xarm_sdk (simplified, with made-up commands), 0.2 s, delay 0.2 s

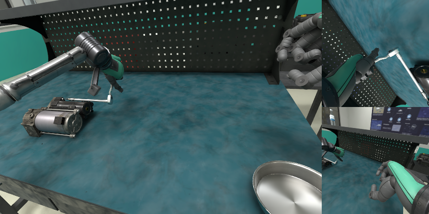R 562 -68 1040, 18 59 -78, 91 20 36, 17, tips 17 25 107, 17 70 108, 6 44 74, -10 40 66, -21 39 60. L 742 443 945, 40 82 -40, -69 56 45, 0, tips 64 -96 79, 23 -42 58, 6 -39 53, -12 -38 47, -29 -40 44. Head 19 13. Camera 235 31 1156, 80 32 -51, 31 -95 -10
right.set_servo_cartesian([561.6, -68.5, 1040.2, 155.1, -30.2, 115.7])
right.set_gripper_position(152)
right.move_thumb(16.6, 24.5, 106.8)
right.move_index(16.9, 69.7, 108.0)
right.move_middle(6.4, 43.7, 74.2)
right.move_ring(-9.9, 40.2, 66.2)
right.move_little(-21.1, 38.8, 59.7)
left.set_servo_cartesian([742.1, 443.0, 944.9, 131.1, 52.9, -171.3])
left.set_gripper_position(0)
left.move_thumb(63.9, -96.3, 79.3)
left.move_index(22.7, -41.9, 57.9)
left.move_middle(5.9, -39.3, 52.7)
left.move_ring(-11.9, -38.2, 47.4)
left.move_little(-28.9, -40.1, 44.4)
head.move(19.0, 13.3)

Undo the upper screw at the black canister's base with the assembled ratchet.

right.set_servo_cartesian([561.4, -68.4, 1040.6, 155.1, -30.2, 115.7])
right.move_index(17.3, 69.3, 107.5)
right.move_middle(6.4, 44.0, 74.4)
right.move_little(-20.8, 38.7, 59.7)
left.set_servo_cartesian([741.7, 451.5, 945.9, 131.1, 52.8, -171.3])
left.move_thumb(64.1, -96.1, 79.6)
left.move_index(22.7, -44.4, 56.0)
left.move_middle(5.6, -43.0, 53.2)
left.move_ring(-12.2, -40.0, 45.9)
left.move_little(-29.6, -41.7, 43.9)
head.move(19.0, 13.4)
